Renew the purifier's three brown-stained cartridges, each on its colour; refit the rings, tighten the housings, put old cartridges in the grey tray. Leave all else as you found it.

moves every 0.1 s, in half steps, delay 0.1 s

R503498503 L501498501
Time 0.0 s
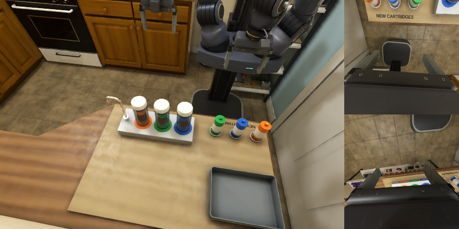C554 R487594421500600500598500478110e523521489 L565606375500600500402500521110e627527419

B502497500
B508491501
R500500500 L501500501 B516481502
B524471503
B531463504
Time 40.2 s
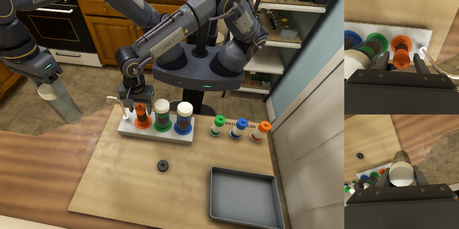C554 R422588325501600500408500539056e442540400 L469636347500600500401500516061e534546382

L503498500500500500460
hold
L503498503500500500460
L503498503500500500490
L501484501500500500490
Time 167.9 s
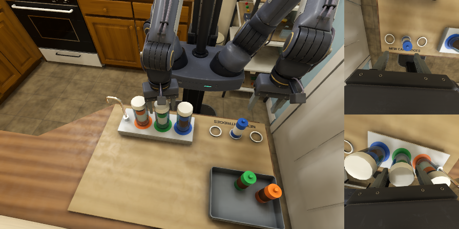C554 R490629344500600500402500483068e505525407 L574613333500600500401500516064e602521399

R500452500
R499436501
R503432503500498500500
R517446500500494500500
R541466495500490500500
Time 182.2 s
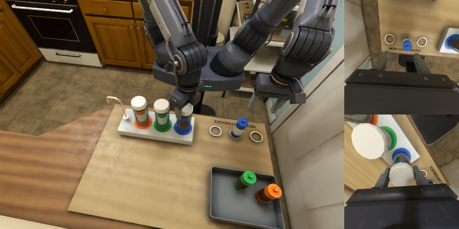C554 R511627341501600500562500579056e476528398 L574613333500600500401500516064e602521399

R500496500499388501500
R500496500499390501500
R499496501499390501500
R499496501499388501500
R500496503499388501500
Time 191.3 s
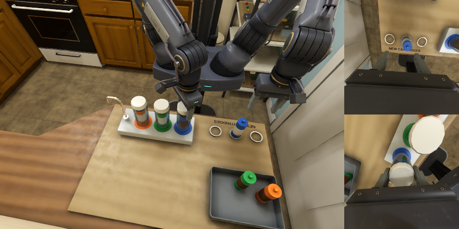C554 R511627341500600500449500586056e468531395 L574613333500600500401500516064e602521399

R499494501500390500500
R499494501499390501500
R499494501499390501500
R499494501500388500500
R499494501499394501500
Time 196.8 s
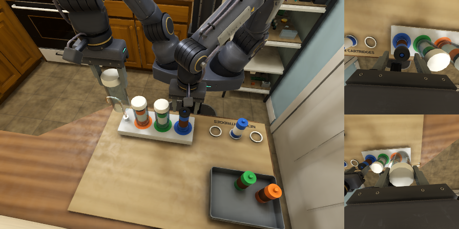C554 R458588337500600500401500515056e448529415 L512626340500600500401500516064e567529382

L501502501
hold
L501498501500500500460
L501498501500500500460
L503498503500500500460
hold
L501498501500500500460
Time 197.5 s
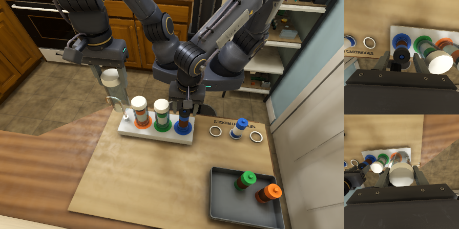C554 R458588337500600500401500515056e448529415 L512628341500600500401500516053e566529381

L501500501500500500460
L501500501500500500490
L503500503500500500490
L501486501500500500490
L501462501
L500454494
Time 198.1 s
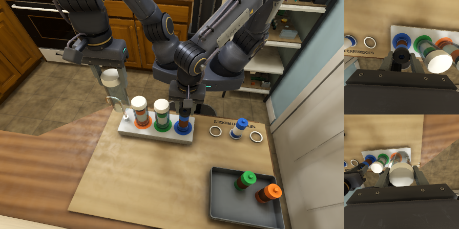C554 R458588337500600500401500515056e448529415 L512626340500600500401500516042e566529381

L499472480
L494502456
L490530432
L488548417
L488556414
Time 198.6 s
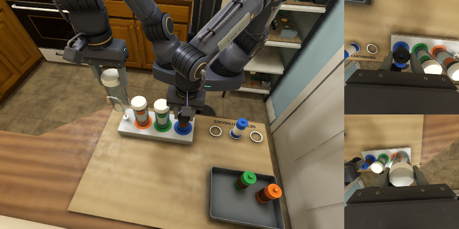C554 R458588337500600500401500515056e448529415 L510625330500600501401500516042e564532378

L486560413
L486562413
L488564417
L489568424
L493568441
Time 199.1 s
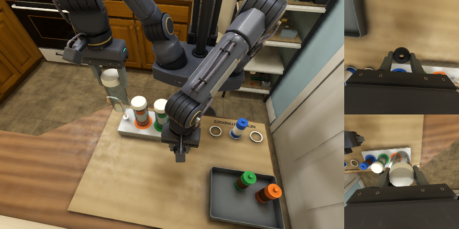C554 R458588337500600500401500515056e448529415 L506641307500600501401500516042e555549362

L496560463
L498542484
L501518496
hold
L501498501
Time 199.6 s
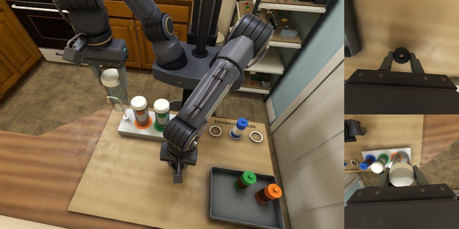C554 R458588337500600500401500515056e448529415 L505653300500600500401500516042e551562355

hold
L500508503
L500522503
L503532503
L503532503
L503526503
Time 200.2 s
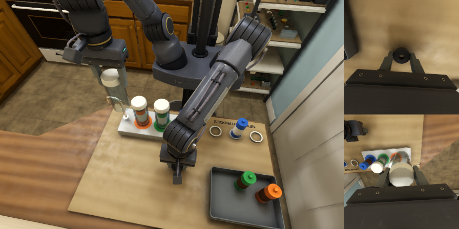C554 R458588337500600500401500515056e448529415 L505657300500600500401500516042e550564354

L501518501
L503512500500500500516
hold
hold
hold
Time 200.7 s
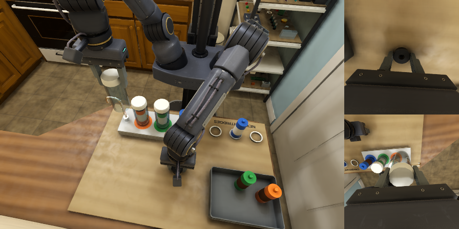C554 R458588337500600500401500515056e448529415 L505661300500600500401500516042e549566353

hold
hold
L501486501
L501466501
L503446511
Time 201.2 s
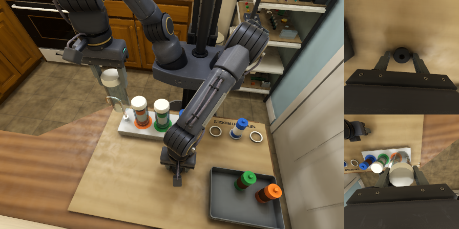C554 R458588337500600500401500515056e448529415 L505660300500600500401500516058e549566354

L506436528
L508430546
L512426563
L515426575500500500503
L515426580
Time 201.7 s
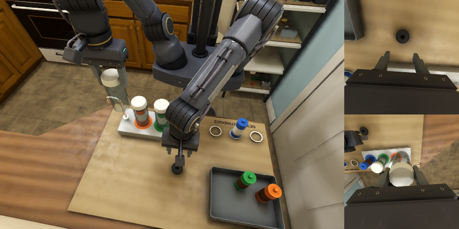C554 R458588337500600500401500515056e448529415 L507643310500600500401500516058e554552361

L515428580
L515428580
L515428580
L514428579
L513436570
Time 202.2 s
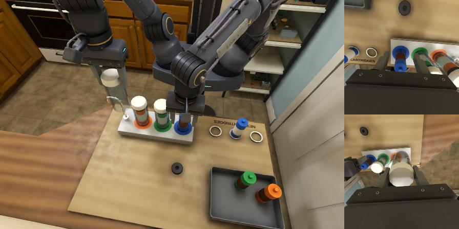C554 R458588337500600500401500515056e448529415 L510625330500600500401500516061e563533376

L512450558
L508470535
L503484517
L503496506
hold
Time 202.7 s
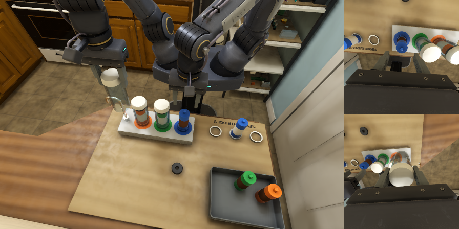C554 R458588337500600500401500515056e448529415 L512616341500600500401500516061e569526385

hold
L501518501
L501540501
L501558501
L501564501
L501560501
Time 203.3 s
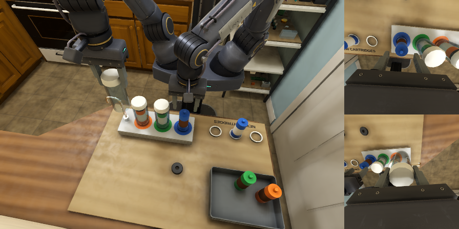C554 R458588337500600500401500515056e448529415 L511623341500600500401500516061e567528383

L503554503
L501536501
L503524503
L501510501
hold
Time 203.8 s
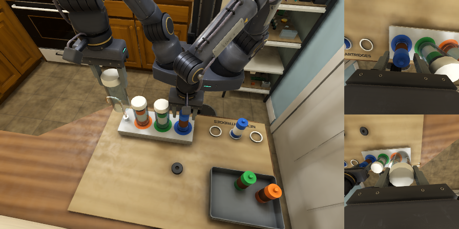C554 R458588337500600500401500515056e448529415 L511635341500600500401500516061e563531379

hold
L501498501499500501460
L501498501499500501460
L503498503500500500460
hold
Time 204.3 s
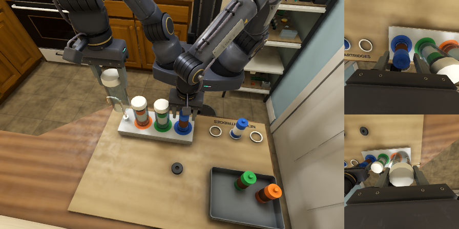C554 R458588337500600500401500515056e448529415 L511636341500600500401500516061e563531379

L501500501500500500460
L501500501500500500460
L501500501500500500490
L501500501500500500490
L501496501500500500490
L501474501
L504452498
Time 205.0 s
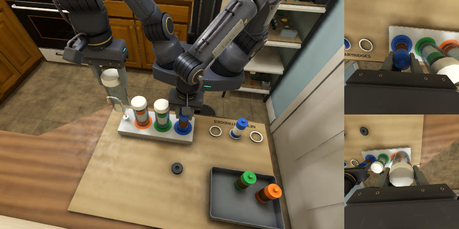C554 R458588337500600500401500515056e448529415 L511635341500600500401500516038e563531379

L512450484
L522464463
L535480434
L546492414
L552500404
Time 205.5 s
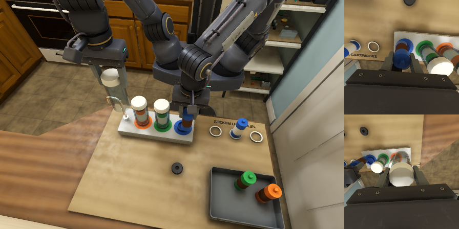C554 R458588337500600500401500515056e448529415 L515626333500600500401500516038e567530379

L551504405
L552504404
L552504407
L554504402
L552504404
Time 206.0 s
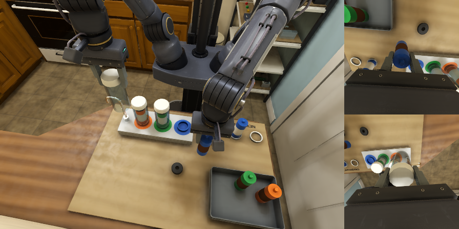C554 R458588337500600500401500515056e448529415 L528627308500600501401500516038e570538367

L550504407
L547502409
L540502425
L530502445
L518500473
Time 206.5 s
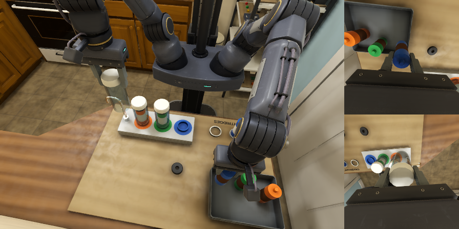C554 R458588337500600500401500515056e448529415 L541629284500600501401500516038e571552354

hold
L501498501
hold
L500502503
L500518503
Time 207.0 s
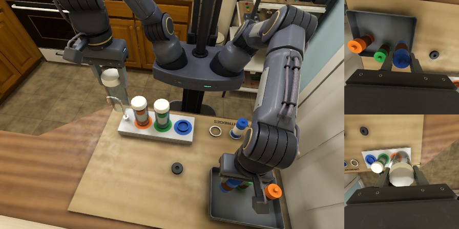C554 R458588337500600500401500515056e448529415 L543629280500600500401500516038e571555352

L500538503
L501554501
L501558501
L501544501
L501528501
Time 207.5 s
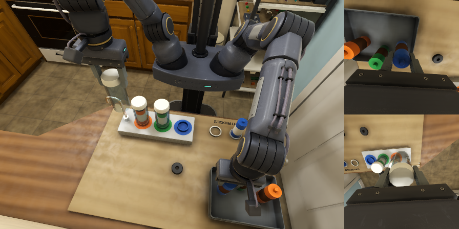C554 R458588337500600500401500515056e448529415 L543639280500600500401500516038e571559350

L501512501
L501506501499500501516
hold
L500500503500500500500
hold
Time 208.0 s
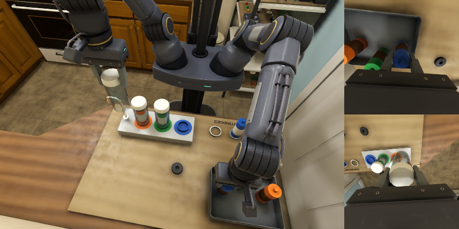C554 R458588337500600500401500515056e448529415 L543643280500600500401500516042e571560350

L500496503
L503478503
L504456504
L506436514
L512434531
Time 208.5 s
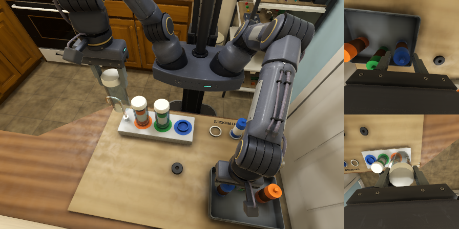C554 R458588337500600500401500515056e448529415 L543639280500600500401500516054e571558350

L526448554
L536474575500500500506
L541490591
L542496595
L544498596e550446558
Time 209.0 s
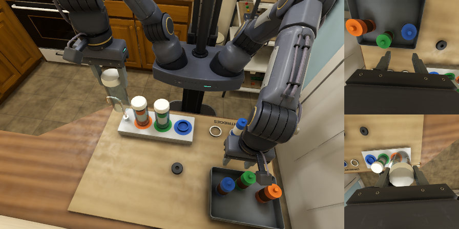C554 R458588337500600500401500515056e448529415 L549629295500600499401500516054e579541362

L544498596
L544498596
L544498599
L542498598
L542498592
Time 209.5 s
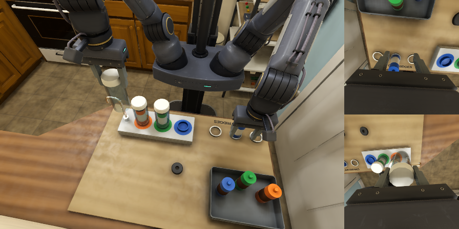C554 R458588337500600500401500515056e448529415 L560629320500600499401500516060e591528379

L535498574
L524498553
L512500531
hold
hold
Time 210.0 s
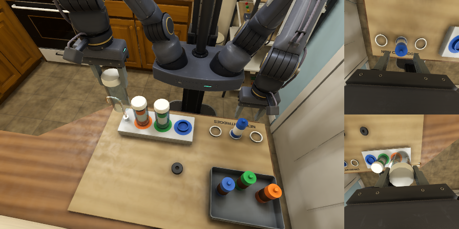C554 R458588337500600500401500515056e448529415 L568629336500600500401500516060e599523391

L500498500
hold
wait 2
L499498501
hold
hold
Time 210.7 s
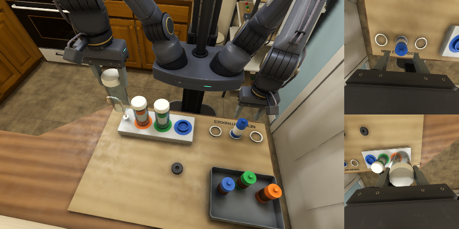C554 R458588337500600500401500515056e448529415 L567629336500600500401500516060e599523391

hold
L501522501
L504546501
L504564501
L501562501
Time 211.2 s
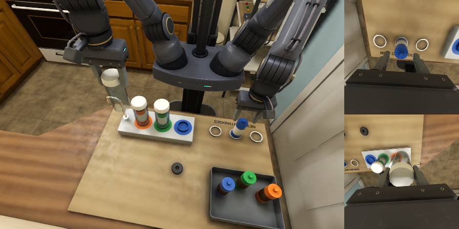C554 R458588337500600500401500515056e448529415 L568635336500600500401500516060e598524388

L500548503
L500528503
L503512503
hold
L501500501
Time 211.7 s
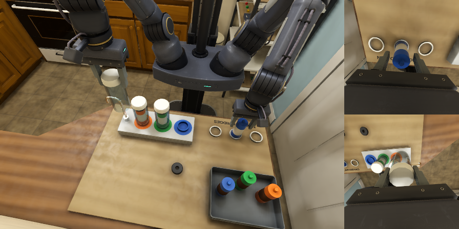C554 R458588337500600500401500515056e448529415 L568644336500600500401500516060e594527382

L500498503500500500460
L500498503500500500460
L501498501500500500460
L500500500
L500500500500500500460
L500498503500500500460
L500494503500500500490
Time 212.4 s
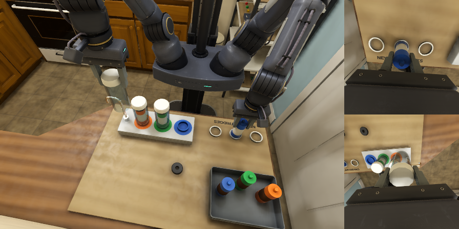C554 R458588337500600500401500515056e448529415 L568644336500600500401500516038e594527381

L500474503500500500490
L497452500499500501490
L480446503
L456456506
L427468508
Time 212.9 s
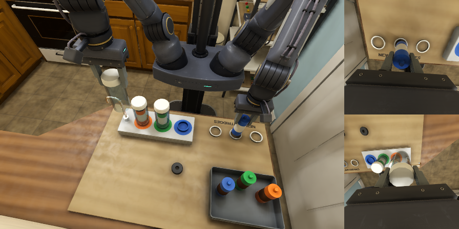C554 R458588337500600500401500515056e448529415 L566637336499600500401499516038e596525386

L403474510
L394480510
L390484512
L390486512
L390488512500500500500
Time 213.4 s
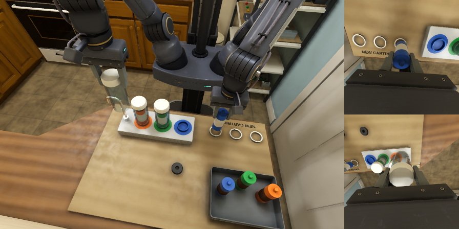C554 R458588337500600500401500515056e448529415 L543631338500600500401500516038e586525384

L391490510
L397492510
L415494508
L441496507
L469498504
